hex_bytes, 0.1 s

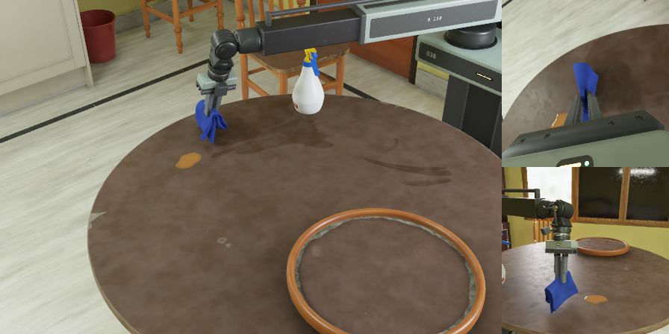R -159 1047 1733, -22 96 19, 88 11 46, 12. Camera 1145, -2 59 81, 100 3 0

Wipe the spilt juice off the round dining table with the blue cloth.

7B478D7FF8657CC759F17
